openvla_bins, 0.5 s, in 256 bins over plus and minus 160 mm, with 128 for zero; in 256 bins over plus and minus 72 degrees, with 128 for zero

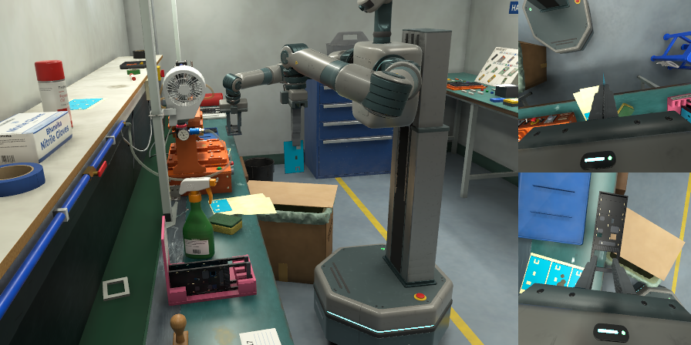R -120 -199 2255, 0 79 61, 99 -8 10, 35. L 114 -95 1444, 4 95 32, 11 32 -94, 0. Base. Camera 632, -3 -94 -33

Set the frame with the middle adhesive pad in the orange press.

128 128 128 128 128 128 85 128 128 128 128 128 128 2 115 139 128
